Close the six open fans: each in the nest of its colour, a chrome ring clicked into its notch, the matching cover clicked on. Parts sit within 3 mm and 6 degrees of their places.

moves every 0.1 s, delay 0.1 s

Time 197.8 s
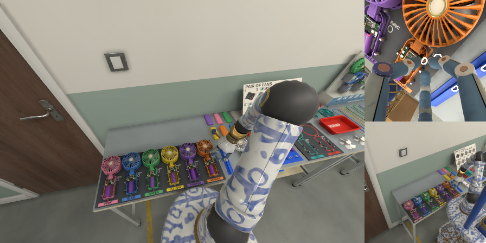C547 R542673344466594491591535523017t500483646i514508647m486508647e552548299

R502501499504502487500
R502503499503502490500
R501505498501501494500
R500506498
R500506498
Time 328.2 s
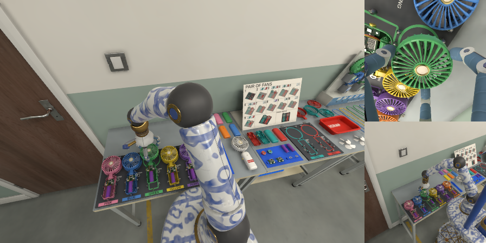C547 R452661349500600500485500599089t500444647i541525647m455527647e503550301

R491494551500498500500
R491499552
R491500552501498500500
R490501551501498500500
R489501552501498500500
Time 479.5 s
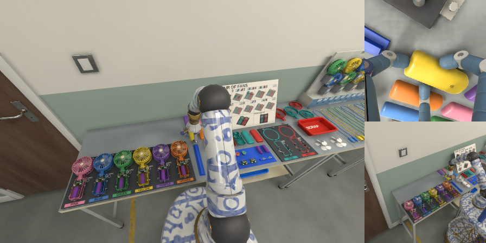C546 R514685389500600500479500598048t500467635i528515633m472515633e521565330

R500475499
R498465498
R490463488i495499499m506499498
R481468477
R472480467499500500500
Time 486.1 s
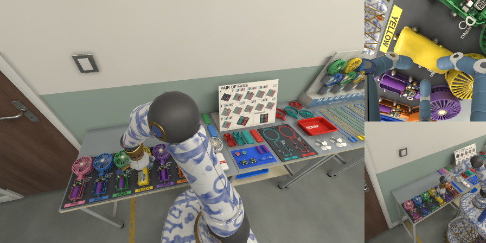C546 R450670327499600500479500598045t500469637i526515636m474515636e496547295

R541497533
R542499533500499499500
R542500533
R542500534500500499500
R543500534
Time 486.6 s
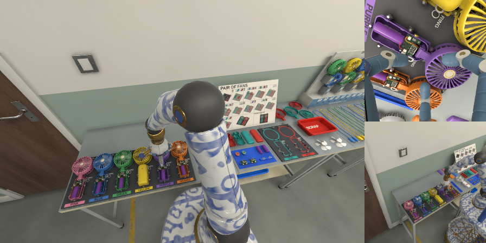C546 R472667344499600500478500598056t500464638i532518638m469518638e507545300

R543500534
R543500533
R542500533
R541500533
R542500534500500499500
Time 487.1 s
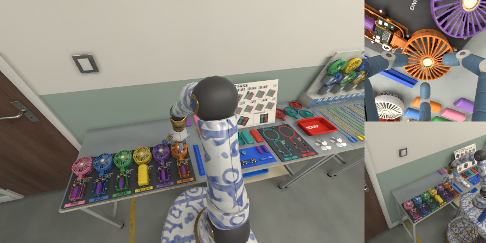C546 R494667363499600499478500598056t500464638i532518638m469518638e515547308

R542500534
R542500533501500499500
R542500533
R541501532
R537508529500499499500
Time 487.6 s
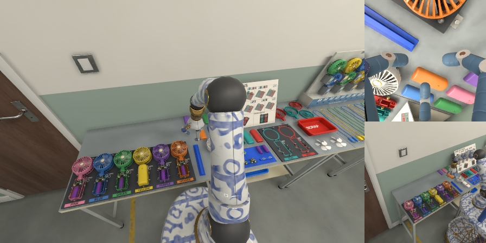C546 R517668381499600499478500598056t500464638i532518638m469518638e524553319

R531515524
R518517515
R506515505
R500509500
hold
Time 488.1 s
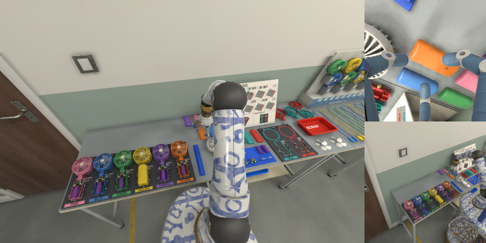C546 R530674392500600499477501597056t500464638i532518638m469518638e530562328

hold
hold
R499506500
R498513501501501500500
R498517501
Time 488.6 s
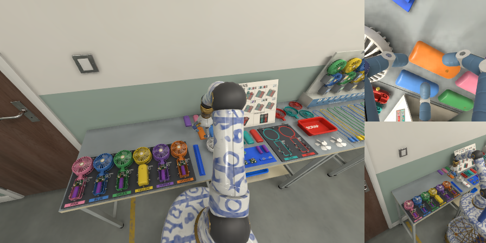C546 R530676392500600500477500597056t500464638i532518638m469518638e530562328

R499518500500501500500
R498514499500501500500
R497509499t500502499i497499497m502499497
R498505499t500505495i495498495m504498495
R500503499
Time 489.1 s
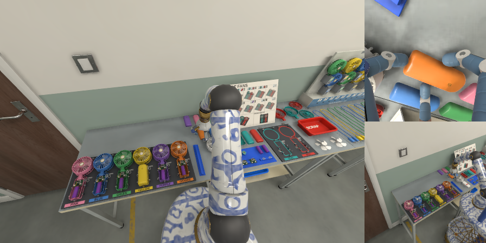C546 R529684392500600500479500598055t500464637i531518637m469518637e529566331

Ri496498497m504498497
R500500500t500500501i499499500m501500500
Rt500499503i496498499m504498499
hold
Rt500502500i495498497m505497497
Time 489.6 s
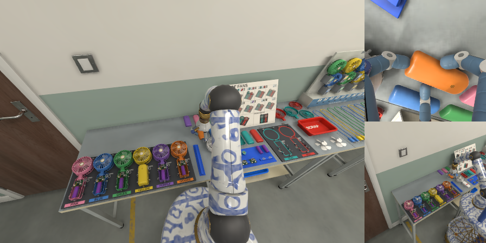C546 R529685392500600500479500598049t500467635i528516634m471516634e529566332

hold
hold
Ri496499498m505499498
R500497500
R500491500
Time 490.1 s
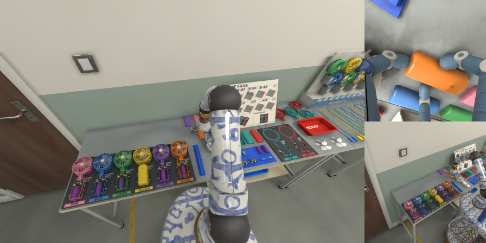C546 R529685392500600500479500598048t500468635i528515633m472515633e529566332

R500482500
R500471499t500501499
R497465492
R493464480
R489472468
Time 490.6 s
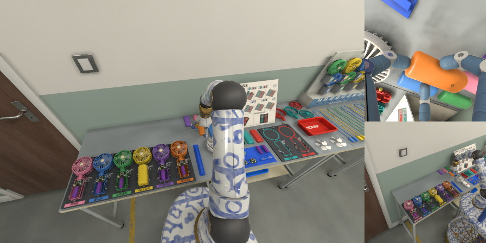C546 R528672389500600501479499598048t500468634i528515633m472515633e529560326

R486486458
R484496453
R483500450
R483501451
R483500451499500501500
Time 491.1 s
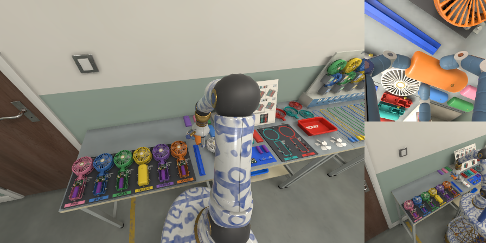C546 R521666368500600501479499598048t500468634i528515633m472515633e526546309

R483500451
R483500450
R483501453i495499499
R485504457
R489507468
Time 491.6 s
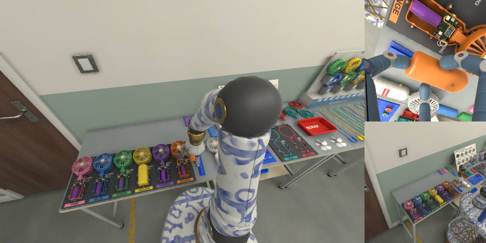C546 R511666339500600501479499598048t500468634i528515633m472515633e524539292

R494510483
R497509493
R499505498
Rm505500499
hold
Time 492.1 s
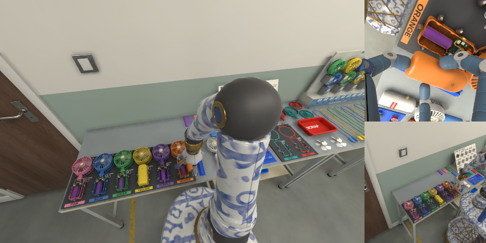C546 R509670332500600500479500598048t500468634i528515633m472515633e522538290

hold
R494502499m505499498
R487504497
R479508495500501501500
R476511494
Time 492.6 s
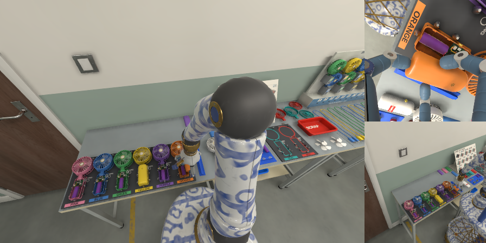C546 R505671331500600500479500598048t500469634i528515633m472516633e521539291

R483512496
R493511498499500501500
R499510499
R500508500i496500499m504499499
R500505500i499500500m501500500
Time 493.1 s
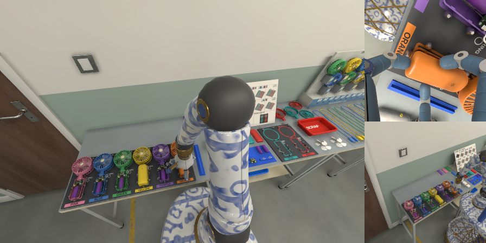C546 R499678329499600499480501598048t500469634i528515633m472516633e517541297

Rt500499501i500500501m500500501
Rt500498502i501501502m499501502
Ri502501503m498501503
Rt500497504i503502504m497502504
Rt500498503
Rt500498502
hold
Rt500498499
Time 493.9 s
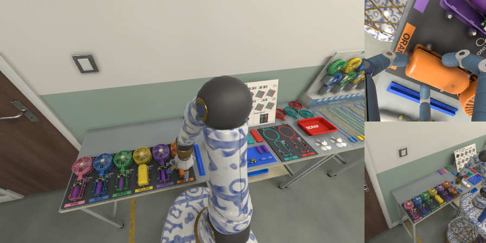C546 R499678329499600499480501598055t500465639i531518638m468518638e516542298

hold
hold
R500494500
R500488501t500502498i498499497m502499497
R499488505t500509495i493496495m507496495
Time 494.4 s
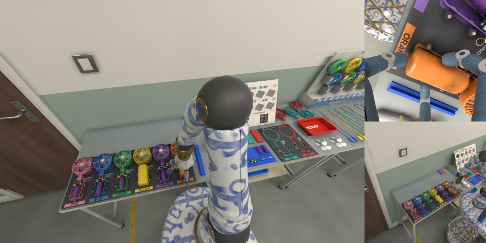C546 R499677329499600499480501598057t500463638i531518638m468518638e517542297

R498493509t500512495i490495495m510494495
R498497512i491495497m510495497
R499500511t500505499m506497499
R499501509t500502500i496498499m504498499
R499503505t500502500m502499500
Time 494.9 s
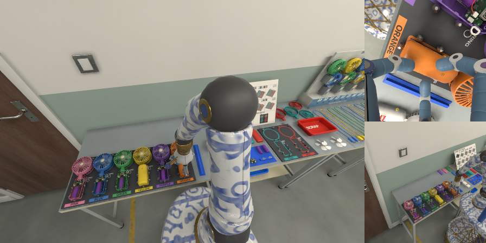C546 R498674334499600499480501598033t500475632i521512633m479512633e517541297

R499504503t500498499i497498499m503499499
R499504501t500502500i499499500m501500500
R500505500
R501506500
R501507500
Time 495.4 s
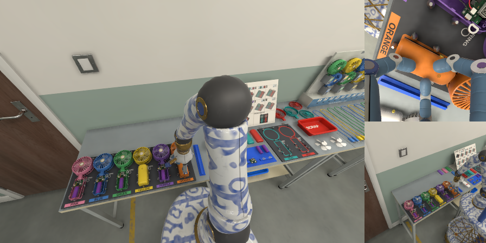C546 R498676336499600499480501598028t500477632i519511632m481511632e516542299

R500509500i500501501m499500501
R500511500t500498501
R500512500t500500501i497499500m503498500
Rm503498500
hold
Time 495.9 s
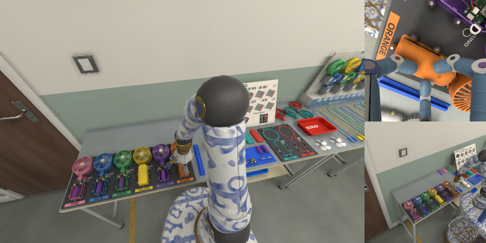C546 R498677336498600500480500598027t500479629i519510630m481511630e516543301

hold
R500504499
R500495501t500497504i501501503m499501503
R502482509t500490506i508505506m492505506
R503472521t500487506i513508507m486508507
R504478536t500487505i512508505
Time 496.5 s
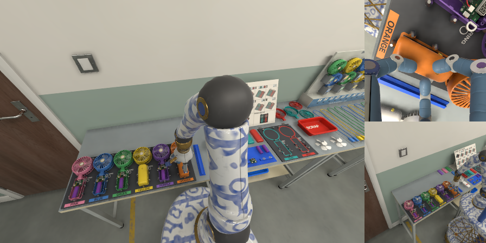C546 R498673337499600499480501598029t500476633i519511633m481511633e518542298

R505489548500501499500
R506497554
R507499554
R507500554
R506500553501500499500
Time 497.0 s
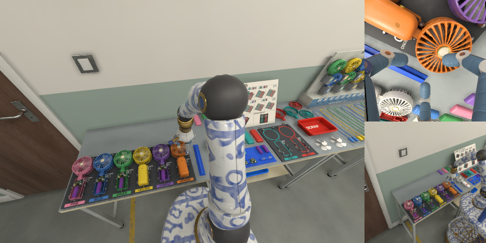C546 R501667362499600498481501598056t500464638i531518637m469518638e519547308

R506500553
R506500554
R506500554502501500500
R506500554
R505500554
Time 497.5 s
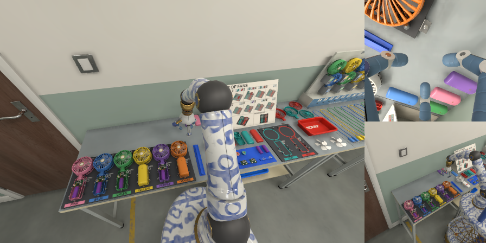C546 R504667391500600499481501598056t500463638i531518637m469518638e518560325

R505502553
R504508548501500499500
R503515540
R501518524
R500517509
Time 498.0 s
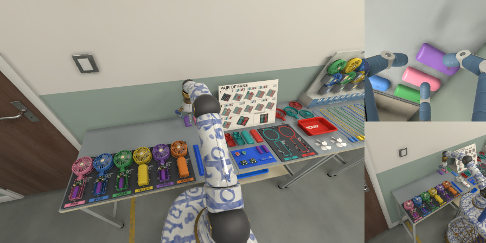C546 R506671418500600499482501598056t500463638i531519637m469518638e518584342

R500509501
hold
R500500500
hold
R500501500
